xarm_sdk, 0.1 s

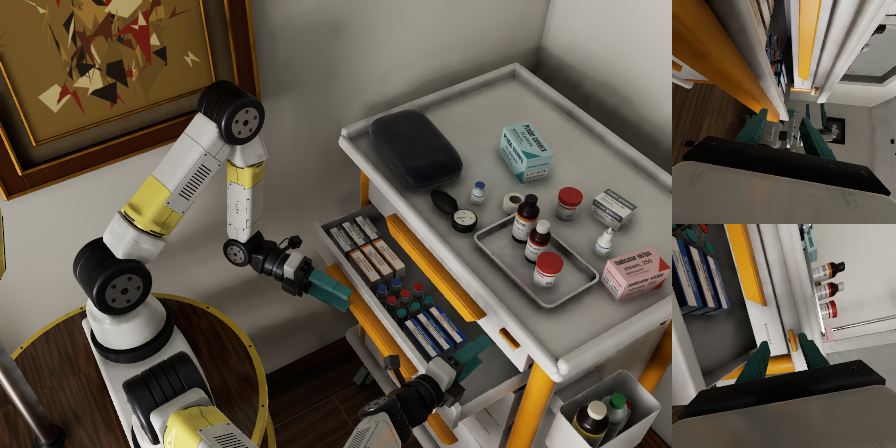R 638 -306 999, 96 22 -19, 20 -2 98, 50. L 512 -10 919, 53 -83 -17, -5 -23 97, 56. Camera 37 -841 2157, 33 61 -72, 87 -50 -2
right.set_servo_cartesian([638.1, -306.5, 999.2, 100.8, -3.4, 102.0])
right.set_gripper_position(386)
left.set_servo_cartesian([512.3, -9.9, 918.6, 100.2, -9.5, 30.6])
left.set_gripper_position(431)

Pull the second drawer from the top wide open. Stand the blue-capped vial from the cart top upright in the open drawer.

right.set_servo_cartesian([634.1, -301.0, 997.7, 107.6, -6.9, 107.0])
left.set_servo_cartesian([521.6, -16.8, 949.8, 106.5, -13.2, 22.8])
